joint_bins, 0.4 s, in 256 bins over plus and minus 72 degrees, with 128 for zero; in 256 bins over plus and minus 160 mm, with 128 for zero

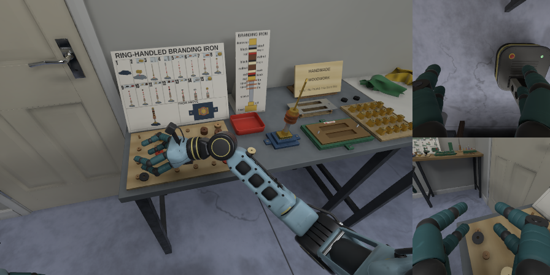R joints 24 16 -33 105 69 -52 52, 495 79 896, 29 91 -29, 95 -30 0, 38, tips 19 -27 131, 19 27 131, -19 27 131, -19 -27 131. L joints 85 114 -105 144 -105 76 -59, 251 370 788, 0 0 -100, 0 -100 0, 112, tips 19 66 131, 19 -66 131, -19 -66 131, -19 66 131. Torso joints 599. Base. Head -12 45. Camera 132 -15 1302, 69 -15 -71, -21 -98 0

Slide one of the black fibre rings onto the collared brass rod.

124 125 125 118 132 134 114 87 128 128 128 128 128 128 128 128 128 128 128 128 128 128 128 128 128 128 128 255 128 128 128 128 128 128 128 128 128 128 128 128 128 128 128 128 128 128
